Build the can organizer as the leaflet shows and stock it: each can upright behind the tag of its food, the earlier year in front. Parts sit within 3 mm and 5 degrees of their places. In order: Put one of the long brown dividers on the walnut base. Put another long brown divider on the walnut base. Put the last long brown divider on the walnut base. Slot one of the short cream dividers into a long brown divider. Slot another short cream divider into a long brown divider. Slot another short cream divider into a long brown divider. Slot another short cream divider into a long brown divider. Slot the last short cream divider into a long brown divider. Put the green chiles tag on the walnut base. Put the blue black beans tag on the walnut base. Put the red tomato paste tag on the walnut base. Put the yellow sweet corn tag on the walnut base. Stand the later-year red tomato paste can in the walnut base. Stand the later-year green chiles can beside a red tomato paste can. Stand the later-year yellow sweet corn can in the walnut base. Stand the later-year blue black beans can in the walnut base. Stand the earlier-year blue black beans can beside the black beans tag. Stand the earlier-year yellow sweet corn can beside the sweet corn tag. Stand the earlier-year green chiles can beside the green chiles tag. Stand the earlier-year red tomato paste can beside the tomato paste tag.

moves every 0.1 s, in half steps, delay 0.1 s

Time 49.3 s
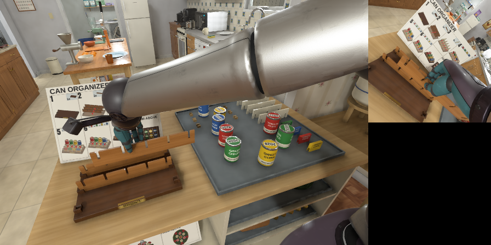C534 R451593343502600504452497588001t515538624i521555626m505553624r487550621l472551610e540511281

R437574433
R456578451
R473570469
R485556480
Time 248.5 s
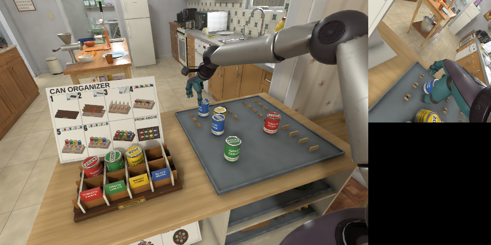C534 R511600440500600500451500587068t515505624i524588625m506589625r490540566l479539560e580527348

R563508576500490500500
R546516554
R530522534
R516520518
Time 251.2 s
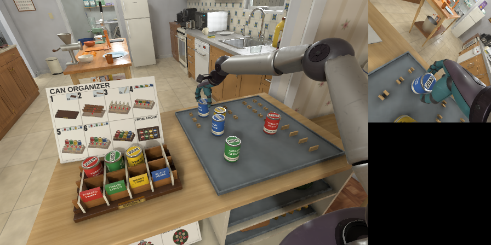C534 R520613451500600500448500585062t515508624i524585625m506585625r490540566l479539560e584539358

Rt500504500i500495500m500495500
Rt500504500i500495500m500495500
Rt500504500i500495500m500495500
Rt500504500i500495500m500495500
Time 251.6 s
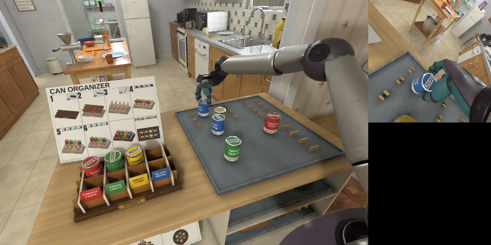C534 R520613451500600500448500585052t515513624i524580626m506579625r490540566l479539560e584538358

Rt500504500i500495500m500495500
Rt500501500i500499500m500499500
Rt500507499i500498499m500498499r500500499l500500499
Rt501512498i500496499m500496498r500500497l500500497
Rt501515498i499494499m500494498
R502496499m500493499r500500497l501500497
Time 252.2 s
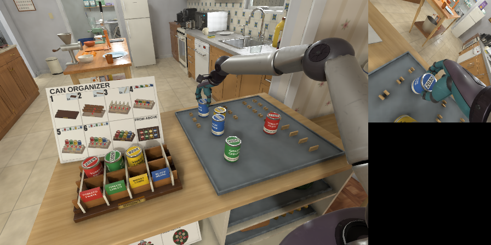C534 R520613451500600500448500585048t515515624i524578625m506578625r490540563l479539557e584538357

R501486497t501514498i499492499m500492499r500500497l501501498
R501472497l501501498
R501454497r500500497l500500498
R501440497
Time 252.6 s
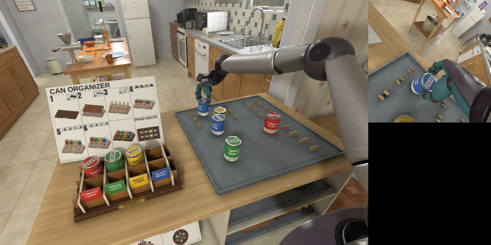C534 R520611451500600500448500585047t515515624i524577625m506578625r491540560l479540555e584537357

R502436499r500501497l500500498
R502438499
R501456497
R501474497r499501499l500501498
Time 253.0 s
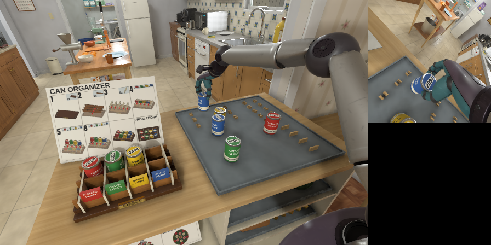C534 R520602451500600500448500585047t515515624i524577625m506577625r491541558l479540553e584535355

R501488497
hold
Rr500501499l500501499
hold
R501494496
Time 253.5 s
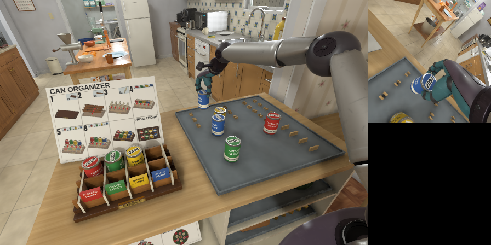C534 R520601451500600500448500585047t515515624i524577625m506577625r490542556l478542551e584535355

R494478483
R482462466
R464454436500498500500
R447456410500496500500
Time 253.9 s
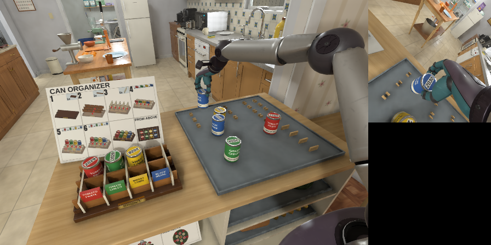C534 R518597447500600500447500585047t515515624i524577625m506577625r490542556l478542551e584531352

R429468384500492500500
R419478367500490500500
R414488356500490500500e480440435
R412494352500488500500
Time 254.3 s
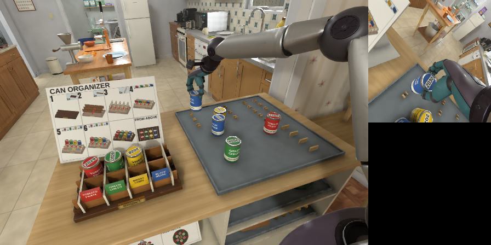C534 R506593429500600500444500583047t515515624i524577625m506577625r490542556l478542551e581520343

R412496350500488500500
R412496350499488498500
R412498350499488498500
R412498350499488498500
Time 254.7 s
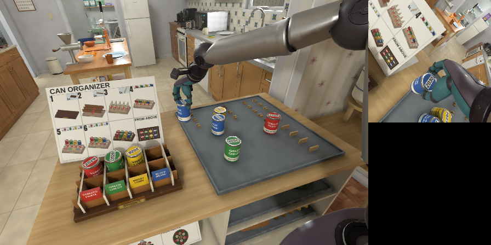C534 R492593407501600501439500579047t515515624i524577625m506577625r490542556l478542551e576513333

R412498352500488500500
R415498355500488500500
R421498366500488500500
R429500378500490500500
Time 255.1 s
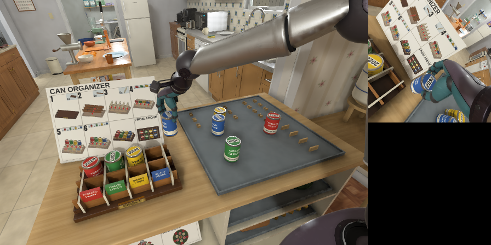C534 R478593385501600501434500575047t515515624i524577625m506577625r490542556l478542551e570509324

R440504396
R449508412500496500500e471496478
R462514432
R476518453
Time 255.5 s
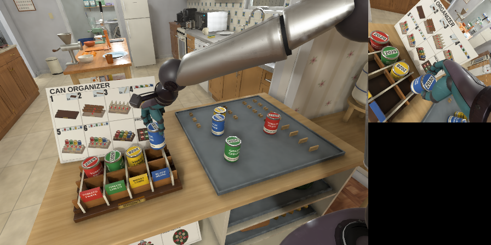C534 R470595370501600501432500573047t515515624i524577625m506577625r490542556l478542551e565508319

R487516473
hold
hold
hold
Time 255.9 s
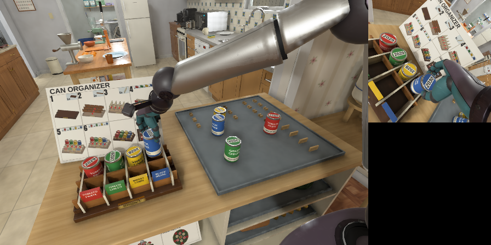C534 R468597367501600501432500573047t515515624i524577625m506577625r490542556l478542551e564508319

Rt500515498m500492498r500501500
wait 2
R504500499
R504504499
R504510499
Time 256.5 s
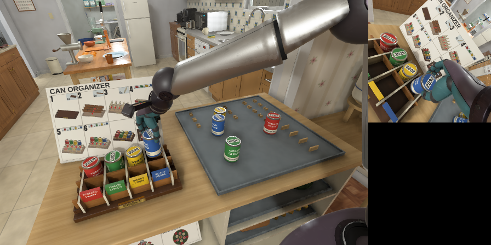C534 R468597367501600501432500573047t515515624i524577625m506577625r490543556l478542551e563508319

R504516499
R504530499
R504542499
R504552499
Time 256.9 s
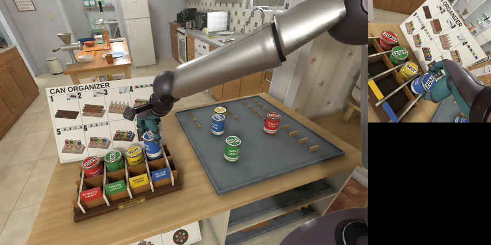C534 R468600367501600501432501573047t515515624i524577625m506577625r490543556l478542551e562509319

R504556499
R501548497
R502538499
hold
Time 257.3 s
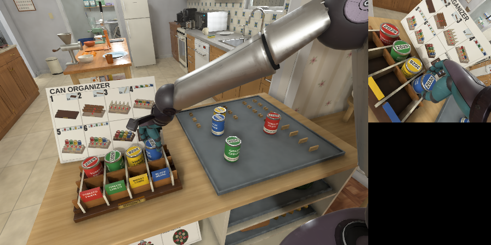C534 R468609367501600501432501573047t515515624i524577625m506577625r490543556l478542551e558511320

R504512499
hold
hold
hold
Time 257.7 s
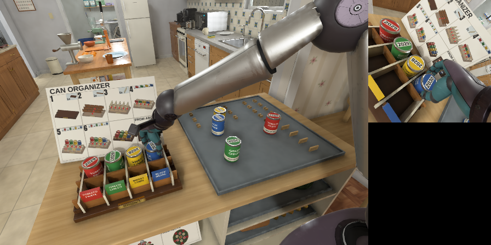C534 R468611367501600501432500573049t515514624i524577626m506578625r490543556l478542551e558511320

Rt501507499i499496500m500496499
Rt500501500i500500501m500500501
Rt500498500i500502500m500502500
Rt500496500i500504500m500504500
Rt500494500i500507499m500507499r500499502l500499501
Ri500506500m500506500r500500504l501497503
Rt500498500m500503500r500498506l500499504
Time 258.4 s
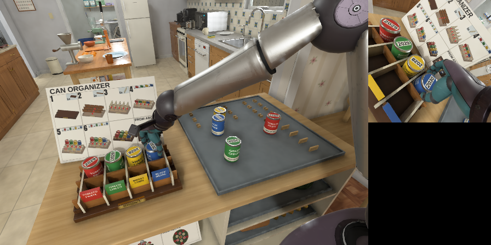C534 R468611367501600501432501573061t515509624i524584625m506584625r490542558l478541552e558511321

Ri500501500r500499503l500499503
R504488499r500497504l500499506
R504468499r500498503
R518450509t500496500i500504500m500504500r500499503
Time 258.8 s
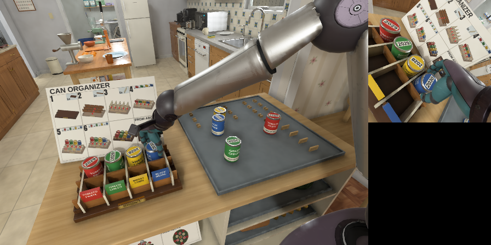C534 R468610367502600501432501573062t514508624i524585625m506585625r490540563l478539558e558511320

R540436525r500500502
R573442547500494500500m500503500
R603454569501488502500r500501501
R625474584498482501500e610494537
